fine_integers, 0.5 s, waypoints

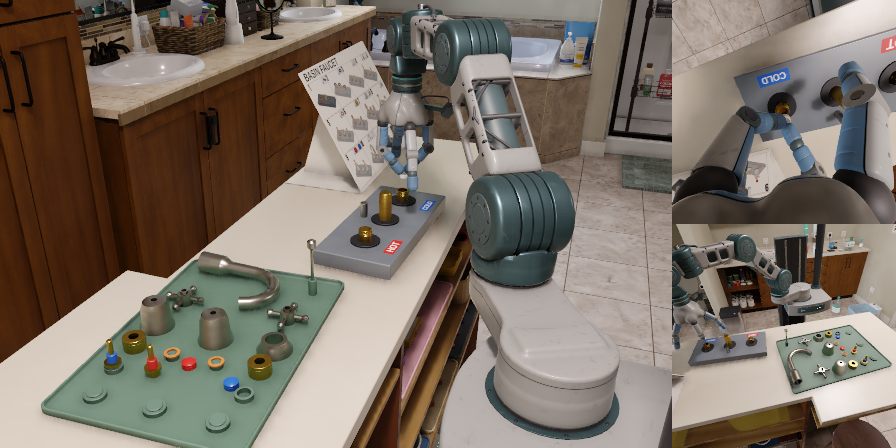R 393 -551 110, -1 2 -100, 91 42 0, 0, tips 0 -9 155, 97 0 156, 0 8 155, -97 0 156. Base. Camera 83 696 589, 31 -85 -43, -94 -34 -1
39312,-55105,11043,-16834,-26349,-150,0,0,-930,15527,9726,0,15571,0,811,15535,-9732,0,15555,0,0,0

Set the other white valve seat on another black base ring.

39437,-55377,9321,-16869,-26428,-58,0,0,-349,15213,9735,0,15564,0,-208,14974,-9737,0,15549,6,0,0
